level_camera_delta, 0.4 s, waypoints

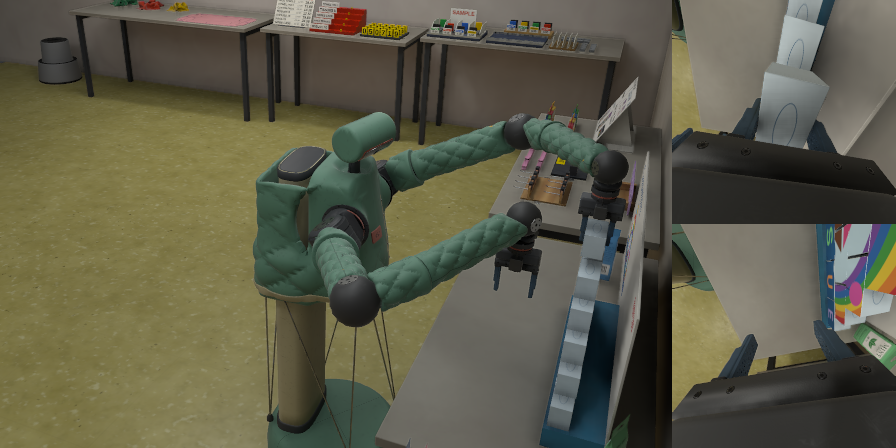R 483 985 1557, 0 100 -1, 92 0 -39, 80. L 713 880 1651, 0 100 1, 92 1 -40, 55. Base. Camera 1334, 0 46 89, 100 -1 0

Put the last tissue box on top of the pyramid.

R500500500500500500500 L502510498499500499499 B500500500
